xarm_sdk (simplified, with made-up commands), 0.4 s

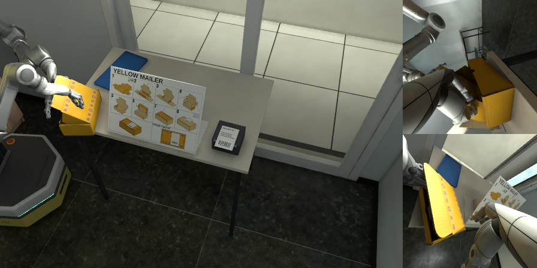R 583 -132 970, 2 -27 -96, 77 62 -16, 104, tips 8 -15 130, 25 113 135, 7 118 132, -11 118 128. L 546 68 890, 92 -7 -38, 4 100 -8, 0, tips 16 -35 133, 22 -49 134, 7 -50 135, -11 -58 131. Base. Camera 1226 -1086 2090, -5 61 -79, 100 7 -1
right.set_servo_cartesian([583.2, -132.0, 970.1, -170.6, 12.4, 131.2])
right.set_gripper_position(850)
right.move_thumb(8.2, -14.8, 130.3)
right.move_index(24.6, 113.0, 134.5)
right.move_middle(6.5, 117.9, 132.5)
right.move_ring(-11.1, 118.0, 128.2)
left.set_servo_cartesian([545.9, 68.2, 889.9, -168.1, 66.8, -171.4])
left.set_gripper_position(0)
left.move_thumb(16.0, -34.6, 133.5)
left.move_index(22.2, -49.0, 133.7)
left.move_middle(6.9, -50.1, 134.6)
left.move_ring(-11.0, -57.6, 131.0)
base.move(0.0, 0.0, 0.0)

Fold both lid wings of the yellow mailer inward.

right.set_servo_cartesian([595.7, -96.0, 962.6, -161.6, 3.9, 120.2])
right.move_thumb(7.8, -14.8, 130.2)
right.move_index(24.9, 117.7, 132.4)
right.move_middle(6.5, 118.0, 133.1)
right.move_ring(-11.1, 117.9, 128.2)
left.set_servo_cartesian([546.4, 68.1, 889.4, -168.2, 66.8, -171.6])
left.move_thumb(20.9, -48.1, 129.6)
left.move_index(21.9, -41.0, 129.8)
left.move_middle(6.0, -47.8, 133.2)
left.move_ring(-11.0, -56.0, 130.0)
base.move(-0.1, 0.0, 0.0)
